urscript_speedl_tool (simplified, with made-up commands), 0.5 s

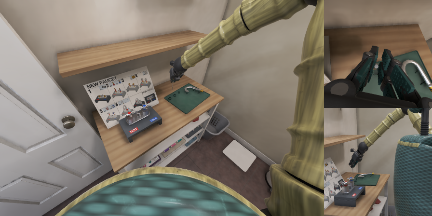R 85 442 747, -10 76 65, 99 -2 17, 12. Base. Head 3 46. Camera 616, 0 72 70, 100 0 0

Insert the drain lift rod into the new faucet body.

speedl(in_tool([-0.053, -0.202, -0.088, 0.18, 0.00, -0.20]), a=5)
rq_move(237)
set_base([0.000, 0.000, 0.000])
set_head([0.00, 0.00])
